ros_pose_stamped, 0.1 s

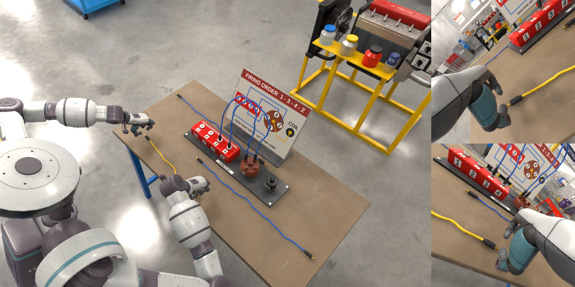R 589 -45 40, 4 -9 -99, 100 -5 4, 15, tips 24 33 133, 26 83 136, 9 55 93. L 615 474 40, 4 8 -100, -100 6 -4, 15, tips 24 -33 133, 26 -83 135, 9 -54 93. Base. Camera 173 -640 1369, 41 46 -79, 75 -66 0
right_pose: {position: {x: 0.5893, y: -0.0447, z: 0.0400}, orientation: {x: 0.726, y: 0.686, z: -0.019, w: 0.047}}
right_gripper: {position: 0.0154}
right_thumb: {thumb_x: 0.0245, thumb_y: 0.0330, thumb_z: 0.1331}
right_index: {index_x: 0.0257, index_y: 0.0829, index_z: 0.1356}
right_middle: {middle_x: 0.0086, middle_y: 0.0546, middle_z: 0.0925}
left_pose: {position: {x: 0.6146, y: 0.4737, z: 0.0395}, orientation: {x: -0.687, y: 0.726, z: 0.016, w: 0.044}}
left_gripper: {position: 0.0150}
left_thumb: {thumb_x: 0.0242, thumb_y: -0.0333, thumb_z: 0.1334}
left_index: {index_x: 0.0257, index_y: -0.0832, index_z: 0.1355}
left_middle: {middle_x: 0.0087, middle_y: -0.0544, middle_z: 0.0929}
base: {forward: 0.0000, left: 0.0000, turn_left: 0.000}

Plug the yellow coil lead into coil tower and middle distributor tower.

right_pose: {position: {x: 0.5898, y: -0.0452, z: 0.0397}, orientation: {x: 0.726, y: 0.686, z: -0.018, w: 0.043}}
right_gripper: {position: 0.0152}
right_thumb: {thumb_x: 0.0246, thumb_y: 0.0331, thumb_z: 0.1331}
right_index: {index_x: 0.0260, index_y: 0.0836, index_z: 0.1347}
right_middle: {middle_x: 0.0086, middle_y: 0.0548, middle_z: 0.0918}
left_pose: {position: {x: 0.6144, y: 0.4729, z: 0.0393}, orientation: {x: -0.684, y: 0.728, z: 0.019, w: 0.043}}
left_gripper: {position: 0.0154}
left_thumb: {thumb_x: 0.0243, thumb_y: -0.0324, thumb_z: 0.1331}
left_index: {index_x: 0.0258, index_y: -0.0835, index_z: 0.1355}
left_middle: {middle_x: 0.0087, middle_y: -0.0544, middle_z: 0.0930}
base: {forward: -0.0002, left: 0.0001, turn_left: 0.000}
